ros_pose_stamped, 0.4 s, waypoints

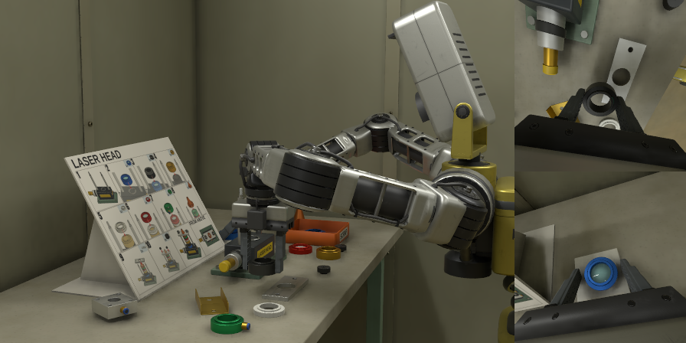R 624 -206 22, 70 -2 -71, -4 -100 -1, 71. L 403 183 57, 0 -1 -100, -100 1 0, 55. Base. Camera -50 1498 441, 33 -93 -14, -94 -33 0
right_pose: {position: {x: 0.6243, y: -0.2060, z: 0.0218}, orientation: {x: 0.924, y: -0.019, z: 0.381, w: 0.005}}
right_gripper: {position: 0.0710}
left_pose: {position: {x: 0.4030, y: 0.1831, z: 0.0574}, orientation: {x: 0.703, y: -0.711, z: 0.004, w: 0.000}}
left_gripper: {position: 0.0551}
base: {forward: 0.0000, left: 0.0000, turn_left: 0.000}

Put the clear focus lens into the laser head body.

right_pose: {position: {x: 0.6240, y: -0.2060, z: 0.0219}, orientation: {x: 0.924, y: -0.014, z: 0.381, w: 0.003}}
right_gripper: {position: 0.0228}
left_pose: {position: {x: 0.4029, y: 0.1831, z: 0.0577}, orientation: {x: 0.703, y: -0.711, z: 0.004, w: 0.000}}
left_gripper: {position: 0.0452}
base: {forward: 0.0000, left: 0.0000, turn_left: 0.001}
